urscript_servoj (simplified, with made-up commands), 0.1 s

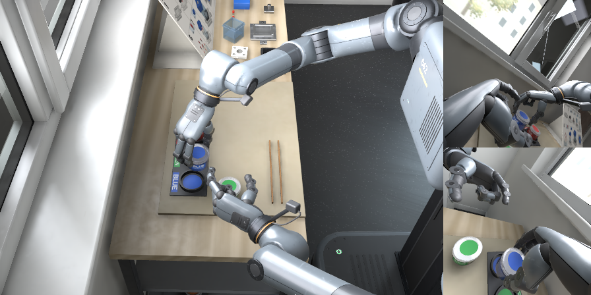R joints 41 36 -36 101 55 -70 1, 621 -61 873, 2 1 -100, 65 76 2, 52, tips 17 11 124, 27 80 125, 6 78 124, -14 43 56. L joints 41 71 -64 103 -131 -21 -85, 542 55 920, 7 -98 -19, -98 -3 -22, 47, tips 17 -3 123, 27 -89 125, 6 -43 74, -13 -40 67. Torso joints 590. Camera 565 736 1818, -1 -65 -76, -100 1 0
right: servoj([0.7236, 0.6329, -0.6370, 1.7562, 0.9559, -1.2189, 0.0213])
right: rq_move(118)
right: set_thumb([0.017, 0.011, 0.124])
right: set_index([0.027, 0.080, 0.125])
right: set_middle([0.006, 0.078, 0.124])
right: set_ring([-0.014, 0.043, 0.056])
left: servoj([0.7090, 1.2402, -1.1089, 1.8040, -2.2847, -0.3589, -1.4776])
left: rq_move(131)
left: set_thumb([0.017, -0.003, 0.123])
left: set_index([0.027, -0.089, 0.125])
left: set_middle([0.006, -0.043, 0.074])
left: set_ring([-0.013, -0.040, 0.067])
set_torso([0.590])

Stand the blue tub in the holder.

right: servoj([0.7211, 0.5555, -0.6926, 1.6782, 0.7967, -1.1663, 0.1802])
right: rq_move(158)
right: set_thumb([0.020, 0.042, 0.118])
right: set_index([0.026, 0.065, 0.122])
right: set_middle([0.005, 0.065, 0.121])
right: set_ring([-0.013, 0.042, 0.056])
left: servoj([0.7106, 1.2387, -1.1096, 1.8036, -2.2871, -0.3566, -1.4767])
left: rq_move(130)
left: set_middle([0.006, -0.044, 0.074])
left: set_ring([-0.013, -0.040, 0.066])
